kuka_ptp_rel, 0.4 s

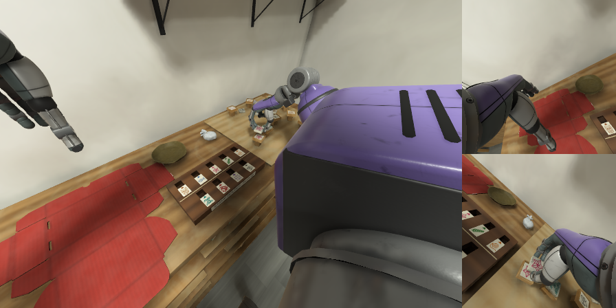R joints 18 52 51 102 67 -89 -19, 384 -547 896, 1 -1 -100, 100 3 1, 28, tips 15 25 124, 24 68 126, 6 69 125, -10 43 57. L joints 129 8 -63 102 63 -115 81, 480 -64 1109, 0 0 -100, -100 0 0, 96, tips 15 12 123, 21 -106 124, 4 -106 125, -13 -107 122. Torso joints 355. Base. Head -52 43. Camera 158 -65 1239, 44 -58 -68, -79 -61 0

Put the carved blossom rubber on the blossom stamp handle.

R: PTP_REL {A1 -0.12, A2 -0.15, A3 0.14, A4 0.20, A5 0.12, A6 -0.27, A7 0.08}
R: GRIP(13.6)
